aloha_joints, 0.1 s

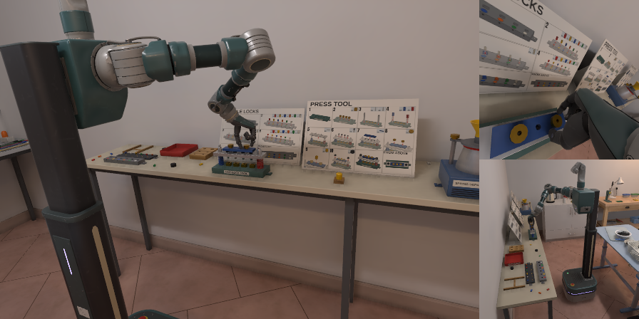R joints 96 50 -126 109 -135 73 -62, 538 -253 128, 0 -1 -100, 73 -68 0, 20, tips 15 23 124, 15 71 125, 7 44 74, -10 40 66, -21 39 60. Torso joints 774. Base. Camera -548 -750 457, 85 42 -31, 42 -91 -8
[1.682, 0.868, -2.196, 1.897, -2.351, 1.280, -1.077, 0.20, 0.015, 0.023, 0.124, 0.015, 0.071, 0.125, 0.007, 0.044, 0.074, -0.010, 0.040, 0.066, -0.021, 0.039, 0.060, 0.774, 0.000, 0.000, 0.000]

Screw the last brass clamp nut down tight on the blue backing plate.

[1.671, 1.034, -2.186, 1.933, -2.491, 0.929, -1.553, 0.21, 0.015, 0.023, 0.124, 0.015, 0.071, 0.125, 0.007, 0.044, 0.074, -0.010, 0.040, 0.066, -0.021, 0.039, 0.059, 0.775, 0.000, 0.000, 0.000]
